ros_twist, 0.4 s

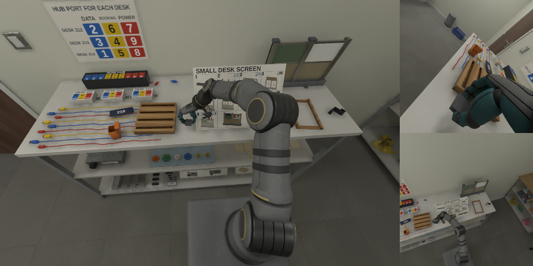R 530 177 82, -2 -2 -100, 17 99 -2, 27, tips 13 19 104, 18 59 105, 4 59 105. Base. Camera 13 155 694, 59 -4 -81, -6 -100 0

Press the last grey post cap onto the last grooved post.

twist: {linear: {x: 0.050, y: -0.092, z: 0.148}, angular: {x: -0.08, y: 0.01, z: -0.68}}
gripper: {position: 0.012}
thumb: {thumb_x: 0.000, thumb_y: 0.000, thumb_z: 0.000}
index: {index_x: 0.000, index_y: 0.000, index_z: 0.000}
middle: {middle_x: 0.000, middle_y: 0.000, middle_z: 0.000}
cmd_vel: {linear: {x: 0.000, y: 0.000}, angular: {z: 0.000}}
